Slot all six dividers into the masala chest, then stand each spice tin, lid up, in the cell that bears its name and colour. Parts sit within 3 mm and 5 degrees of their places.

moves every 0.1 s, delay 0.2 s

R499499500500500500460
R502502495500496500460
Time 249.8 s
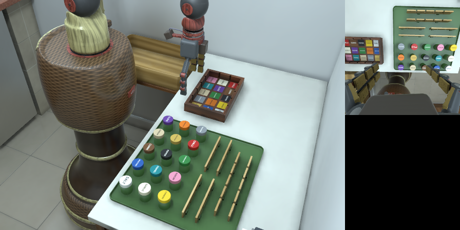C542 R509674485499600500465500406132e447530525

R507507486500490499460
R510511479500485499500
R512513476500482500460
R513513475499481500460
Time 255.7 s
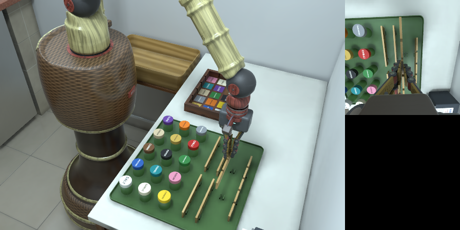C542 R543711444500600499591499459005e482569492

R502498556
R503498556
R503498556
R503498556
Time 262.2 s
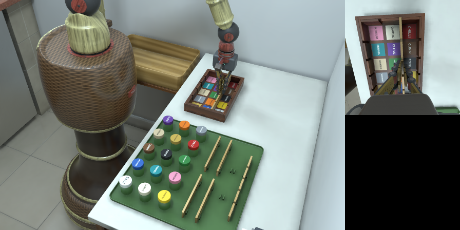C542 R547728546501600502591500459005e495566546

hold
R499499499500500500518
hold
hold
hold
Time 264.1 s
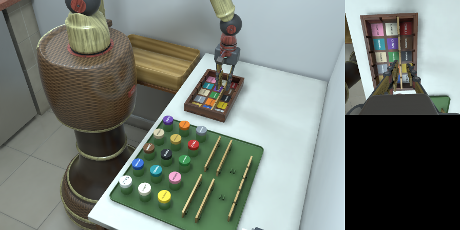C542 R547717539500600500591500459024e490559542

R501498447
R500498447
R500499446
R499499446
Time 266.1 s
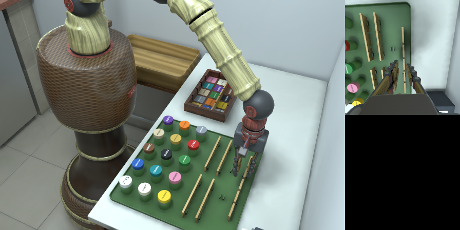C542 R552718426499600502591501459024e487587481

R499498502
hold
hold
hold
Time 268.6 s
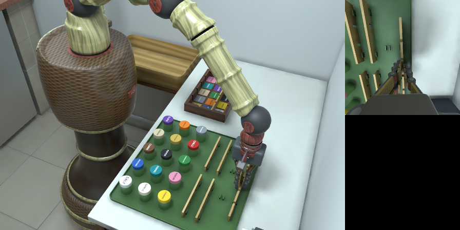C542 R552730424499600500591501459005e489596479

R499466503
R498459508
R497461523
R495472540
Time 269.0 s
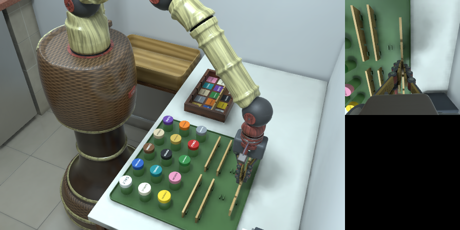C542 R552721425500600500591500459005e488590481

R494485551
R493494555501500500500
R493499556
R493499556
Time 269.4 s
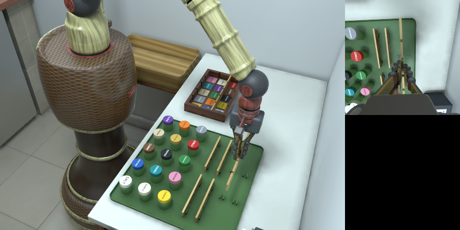C542 R550711442500600499591500459005e485575490

R493498556
R493498556
R493498556
R493498556
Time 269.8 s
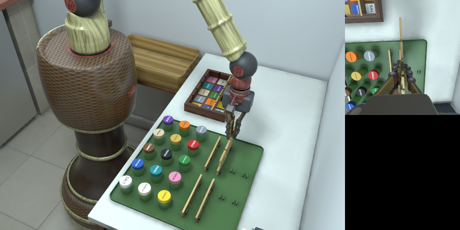C542 R547711466500600499591500459005e484566502

R493498555
R493499555
R493499554
R493499554
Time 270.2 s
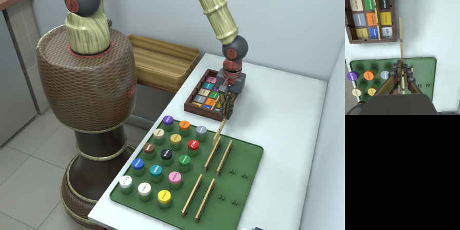C542 R543711490500600499591500459005e484559515

R493498555
R493498555
R492499555
R492499554
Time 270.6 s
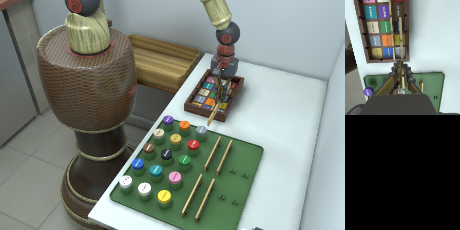C542 R540711514500600499591500459005e483555528

R493498554
R493500553
R494506547
R495513538
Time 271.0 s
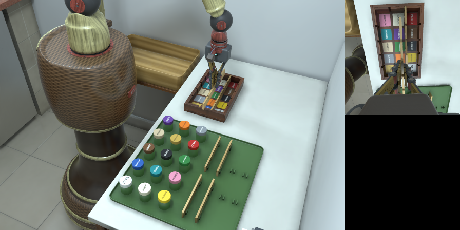C542 R537711538500600499591500459005e482552541

R497514522
R499511508
R498506500
R498501499
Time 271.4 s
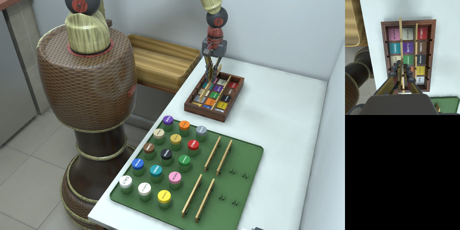C542 R535717552500600499591500459005e484555550

hold
hold
hold
hold
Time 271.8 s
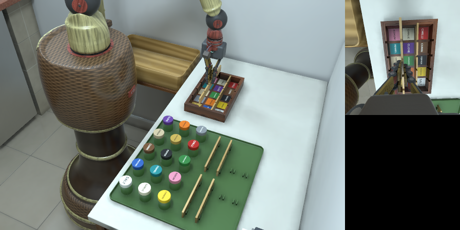C542 R535718552500600500591500459005e485556550

R499499498
hold
R499498498
hold
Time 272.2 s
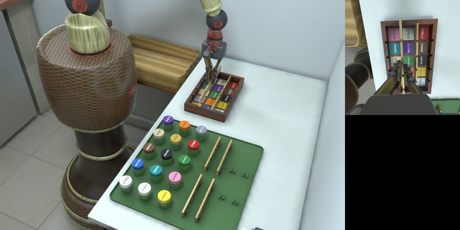C542 R535718552500600500591500459005e485556550

hold
hold
R499502499
R500505499
R500505499
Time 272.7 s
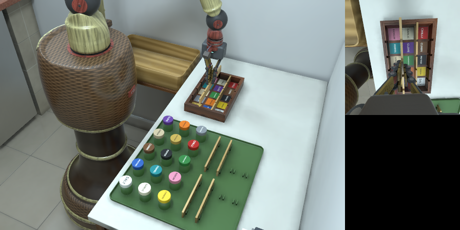C542 R535718552500600500591500459005e485556550

R499503500
hold
R497500500
R496499500
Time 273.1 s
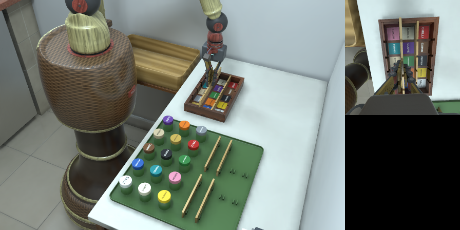C542 R535721551500600500591500459005e486558550

R496500501
R499501500
R500501499
hold
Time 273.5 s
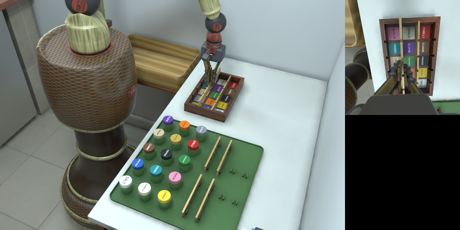C542 R535721552500600500591500459005e486558550

R500498499
hold
hold
R499504500
R499509500
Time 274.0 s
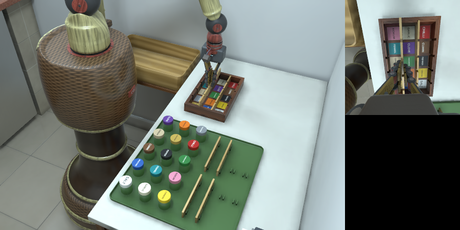C542 R535722552500600500591500459005e487559550

R499511500
R499509499
R499507499
R499505499
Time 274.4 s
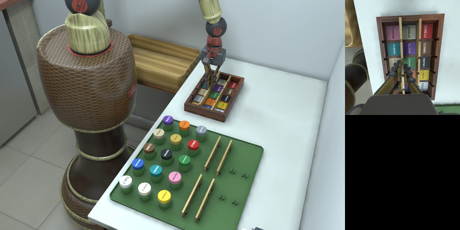C542 R535726552500600500591500459005e489561550

R499502500
hold
hold
R499499499500500500518
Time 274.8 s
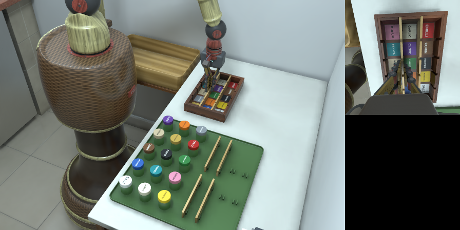C542 R535728552500600500591500459005e490564550

hold
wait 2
R499499500
hold
Re507499499
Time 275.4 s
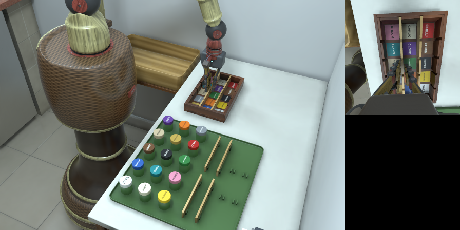C542 R535728551500600500591500459014e491564550

hold
hold
hold
hold
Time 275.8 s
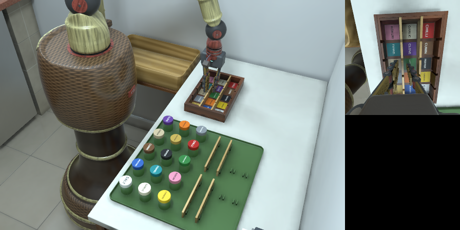C542 R535729552500600500591500459024e491563550

hold
hold
R498498500
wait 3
R499491499
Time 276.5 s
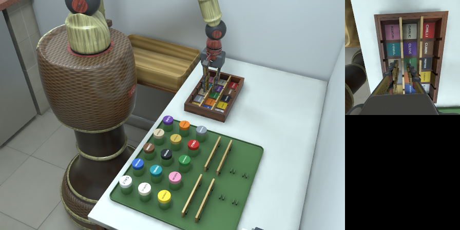C542 R535728552500600500591500459024e491563550

R499482498
R499472491
R497469481
R497478465
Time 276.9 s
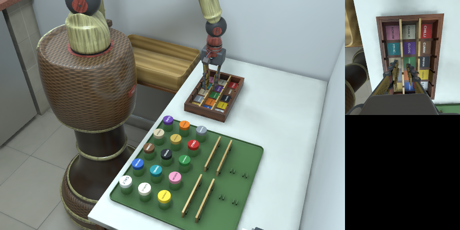C542 R535724551500600500591500459024e489561550

R496491451
R496498444
R497499444
R496499444
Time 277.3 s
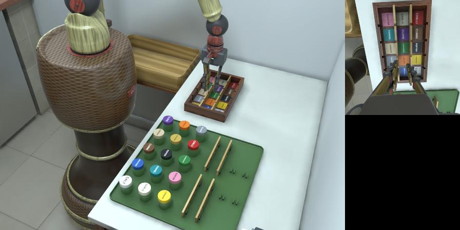C542 R534716535500600501591500459024e484555542

R495498444
R495499444
R496499444
R496499444
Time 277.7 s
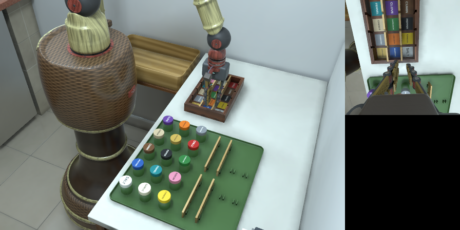C542 R533716511500600501591501459024e483556527

R496499444
R495499444
R495499444
R496500446
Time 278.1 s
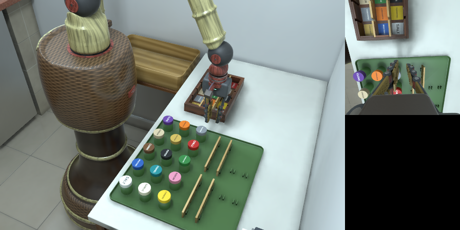C542 R533716487500600501591501459024e481559514

R497502450
R497506464
R498509479
R499506491
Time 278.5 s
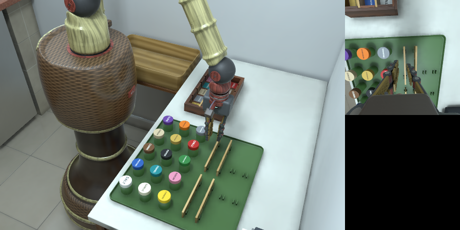C542 R531718464500600501591501459024e479563501

hold
hold
hold
hold
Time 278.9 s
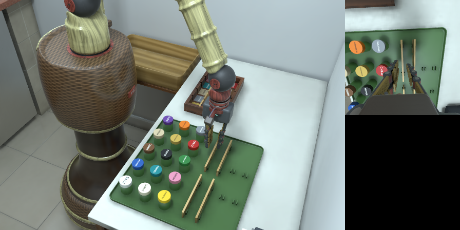C542 R531720460500600501591500459024e480566497

hold
R500499501
R500499502
hold
hold
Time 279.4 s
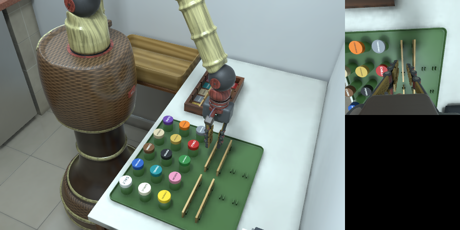C542 R531720461500600500591500459024e480566498

hold
R499506501
R500514501
R499518501
R500517501500500500476
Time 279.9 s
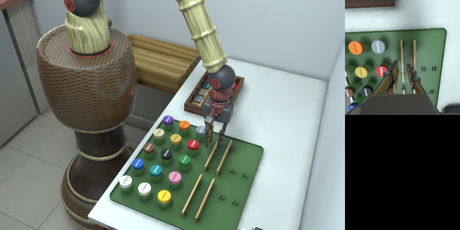C542 R532721461500600500591500459024e481567497

R499514501
R499508501
R498503501
hold
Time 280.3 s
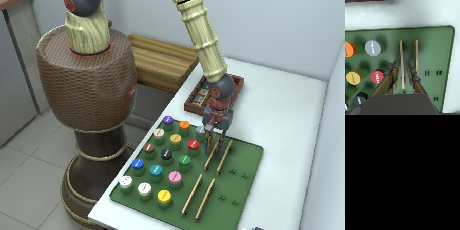C542 R532729461499600501591501459023e483573496

hold
hold
R500491501
R500482501
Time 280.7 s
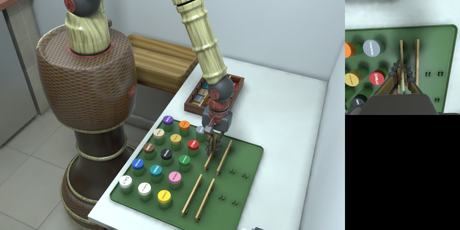C542 R531731461500600500591501459005e484574495

R499470501
R499464503500501500500
R500466508500507500500
R500473514500513500500
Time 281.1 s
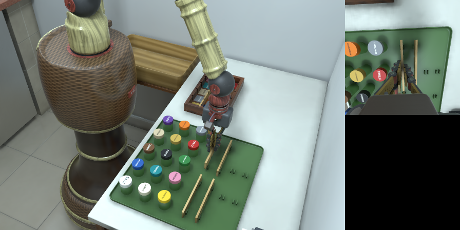C542 R531724461500600500591500459005e481569497

R501482520500516500500
R501488525500518500500
R501494528501518500500
R501497528501518500500
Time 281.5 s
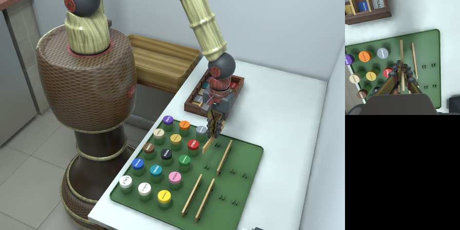C542 R532712466500600500583500445005e478560503

R500499528501519500500
R500499528500519500500
R500498528500518500500
R501498528501518500500
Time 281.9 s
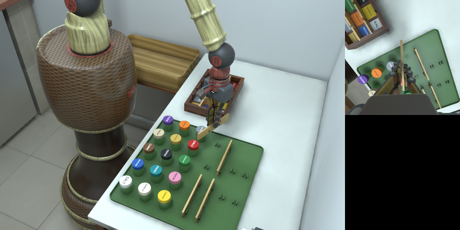C542 R532711478500600500565500424005e478557509

R500499528501518500500
R500499527501518500500
R500498527501519500500
R500498528501519500500
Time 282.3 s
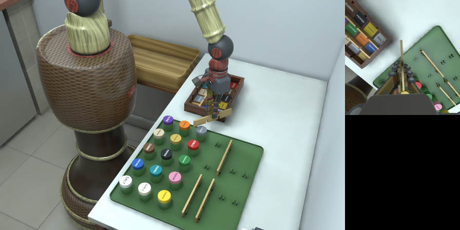C542 R532712491500600500541500409005e479555516

R500498528500518499500
R501498527500518499500
R500499527501518500500
R500499527501519500500
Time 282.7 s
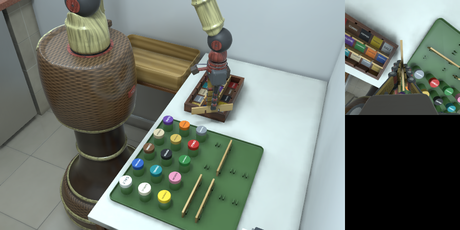C542 R533711503500600500514500401005e479553523

R500499527501519500500
R500498527501518500500
R500499527501518500500
R500501527500518500500
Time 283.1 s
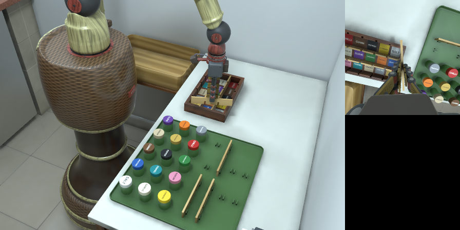C542 R533711515500600500486500401005e480552529

R500507526500513500500
R500512523501508499500
R500513515
R499510506
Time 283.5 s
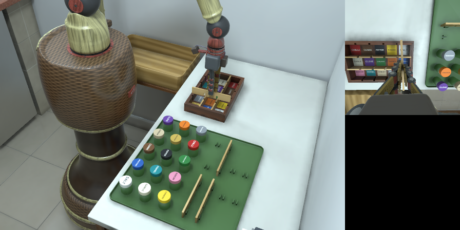C542 R533713527499600499462499407005e481553536

R498505501
hold
R499498499500500500500
hold
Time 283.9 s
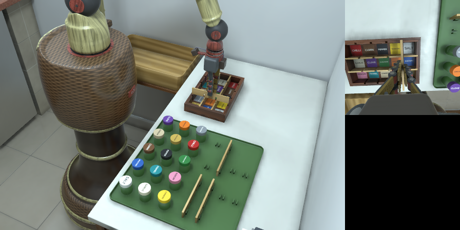C542 R533718531500600500459500409005e484556538

hold
hold
hold
hold
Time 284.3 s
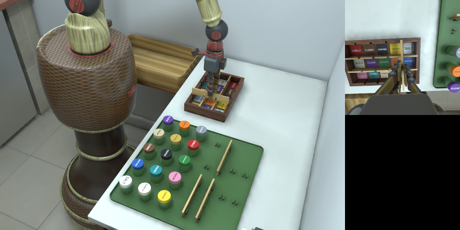C542 R533718531500600500459500409005e484556538

hold
hold
R498498499
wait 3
R498502499
R498506498
R498506499
R499503499
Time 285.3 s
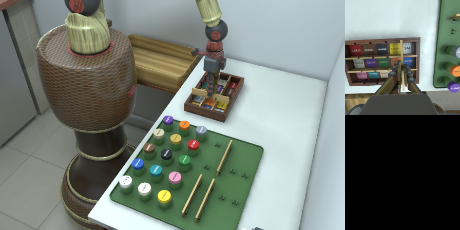C542 R533719531500600500459500409005e484556537

R499501500
R499500501
R500499502
R500500502
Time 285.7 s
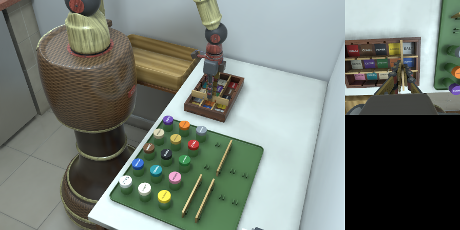C542 R533721530500600500459500409005e486558537

R499501500
R498501499
hold
R499498499
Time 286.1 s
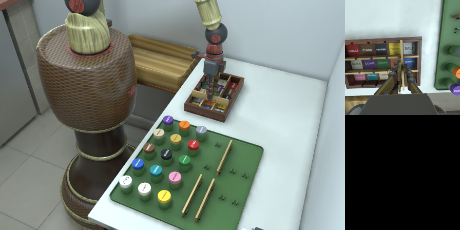C542 R533722531500600500459500409005e486558538

hold
R499498499
R499499499
R499504499
R499508499
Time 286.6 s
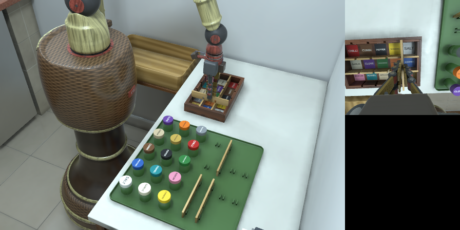C542 R533722531500600500459500409005e486558537

R499510499
R499510499
R498508500
R498505500
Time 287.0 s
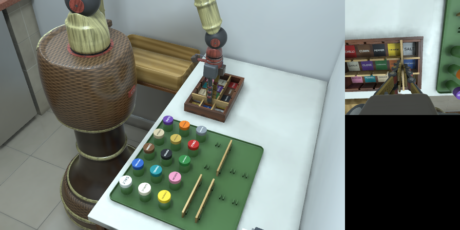C542 R533726531500600500459500409005e488561537

hold
R499499500
R499499500
hold
R499499499500500500518
hold
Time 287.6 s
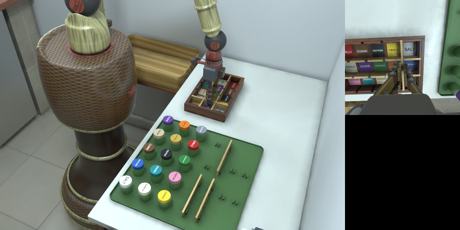C542 R533728531500600500459500409005e490563537

hold
hold
hold
hold
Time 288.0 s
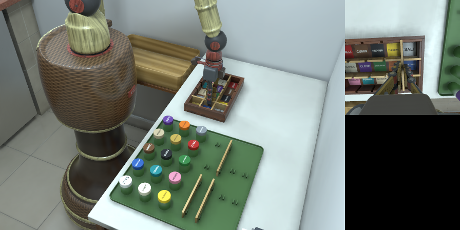C542 R533729531500600500459500409006e490563537

hold
hold
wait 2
R499491500
R499483499
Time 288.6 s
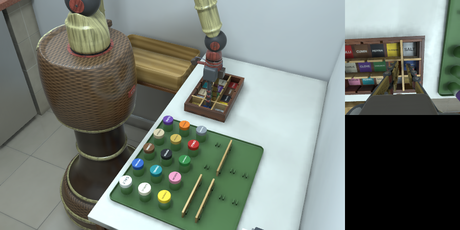C542 R533729531500600500459500409024e490564537

R499475496500497500500
R499473492500493500500
R501478484500488500500
R501487476500484500500
